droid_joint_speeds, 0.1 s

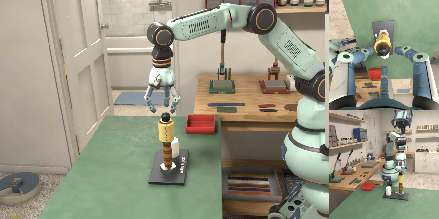R joints -38 32 61 -5 81 59, 472 353 271, 0 -1 -100, 93 -36 0, 57, tips 0 -36 147, 32 18 147, -32 18 147. Torso joints 285. Base. Camera 51 1406 765, 34 -85 -41, -94 -35 -5

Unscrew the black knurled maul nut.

[0.02, 0.02, 0.26, 0.00, -0.29, 0.01, 0.66, 0.000, 0.022, 0.000, -0.015, -0.009, 0.000, 0.015, -0.009, 0.000, 0.000, 0.000, 0.000, 0.00]
